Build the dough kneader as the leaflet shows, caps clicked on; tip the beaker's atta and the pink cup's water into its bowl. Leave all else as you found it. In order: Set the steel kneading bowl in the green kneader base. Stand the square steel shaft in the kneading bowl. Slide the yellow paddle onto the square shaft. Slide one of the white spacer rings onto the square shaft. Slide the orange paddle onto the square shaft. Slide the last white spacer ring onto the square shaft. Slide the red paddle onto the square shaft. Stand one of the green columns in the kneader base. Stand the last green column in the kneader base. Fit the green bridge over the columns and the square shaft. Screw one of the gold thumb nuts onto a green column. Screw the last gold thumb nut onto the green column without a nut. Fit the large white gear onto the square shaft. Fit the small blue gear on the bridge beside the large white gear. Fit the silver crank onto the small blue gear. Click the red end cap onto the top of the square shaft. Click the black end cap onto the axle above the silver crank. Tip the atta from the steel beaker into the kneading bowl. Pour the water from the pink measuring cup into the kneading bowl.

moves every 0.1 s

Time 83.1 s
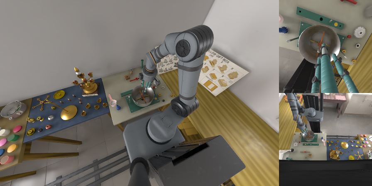C558 R519658358492600503512498599047e550544320 E478558

R544499529499500498500
R546504530500500497500
R545507530
R542513529500500498500e516515521
R539522527500500497500
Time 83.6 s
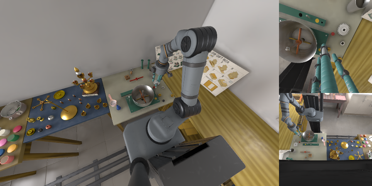C558 R545660375495600501512500599047e558549329 E478558

R536532524
R531539522501500498500
R528541520501501498500
R527541519501501498500
R525537518
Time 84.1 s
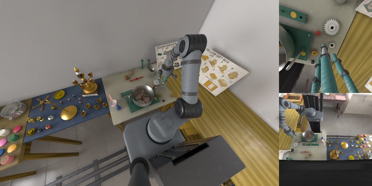C558 R563680386498600500513500599047e565563346 E478558

R520530515501500499500
R513521510
R506512506
R503505503501500499500
hold
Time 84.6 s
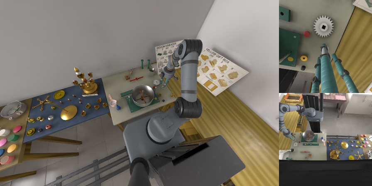C558 R569690391499600500513500599047e568571353 E478558

hold
hold
R499505499
R499511499
R500518499
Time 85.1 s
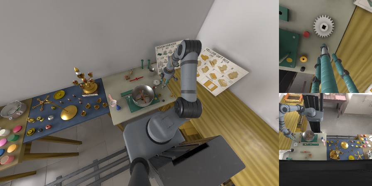C558 R569693391500600500513500599047e568573354 E478558

R500522500
R500522499500500499500
R500518500
R500511500
R501505500500500500474
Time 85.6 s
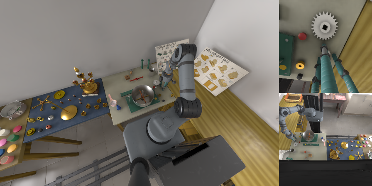C558 R569703390501600500513500599047e568579358 E478558

R501502500
hold
hold
hold
hold
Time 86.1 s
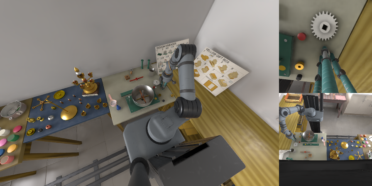C558 R569703391501600500513500599028e568580358 E478558

R500499500
R499496500500500500493
R498491499500500500504
R494482496
R490472493
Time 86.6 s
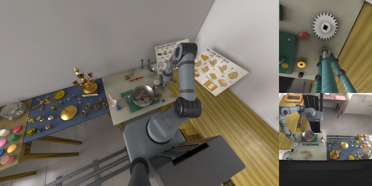C558 R568699390500600501513499599028e567576356 E478558

R483463489e491473477
R476458485e487468473
R473455482
R471455482
R470455482
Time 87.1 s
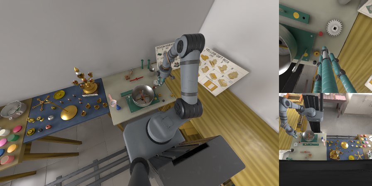C558 R556676382501600501513498599028e560559341 E478558

R469457481
R466462479
R462470476
R457478473
R453484472
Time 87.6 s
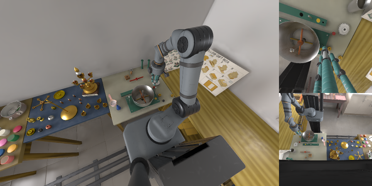C558 R539658372501600501513499599028e552547326 E478558

R452488471
R455490473
R462491477500500501500
R471493482
R482496489
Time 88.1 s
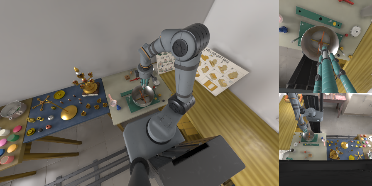C558 R514652357501600502513498599028e545543319 E478558

R490498495
hold
R499500499
hold
hold
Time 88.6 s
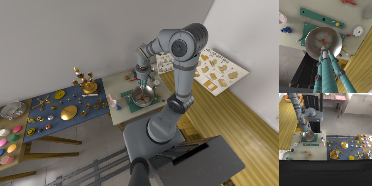C558 R512651355500600501513499599028e544543318 E478558

R501502500
R501505499
R502510497499500500500
R503513496
R503514497
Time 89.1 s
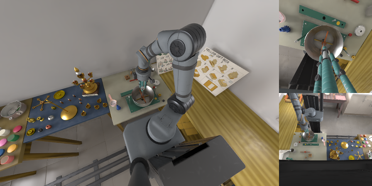C558 R513655354500600500513500599028e543544320 E478558

R502513498e499507503
R501512499e499506502
R501510499500500501500
R500509500
R500508500
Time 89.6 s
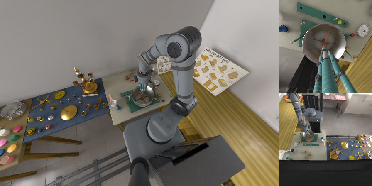C558 R513661354500600500513500599028e542547321 E478558

R500507500
R500506500
R500505500
R500503500
R500501500
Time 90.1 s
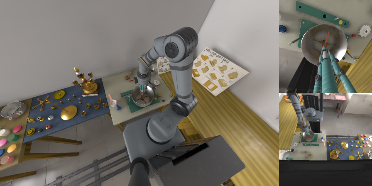C558 R513664354500600500513500599028e540548323 E478558

hold
hold
R500503500
R500507500
R500512500
R500517500
